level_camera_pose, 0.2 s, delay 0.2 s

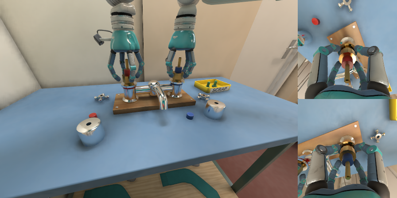R 106 96 364, 1 100 0, 59 0 -80, 50, tips 0 -32 123, 32 0 123, 0 32 123, -32 0 123. L -71 99 330, -1 100 -1, -49 1 87, 50, tips 0 32 123, 32 0 123, 0 -32 123, -32 0 123. Base. Camera 210, 0 50 87, 100 0 0
R527524341501600500559500420050t500500500i500500500m500500500r500500500 L482525333499600499451501587050t500500500i500500500m500500500r500500500 B500500500

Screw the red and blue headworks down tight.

R527524341501600500580499440050 L482525333499600499406500535050
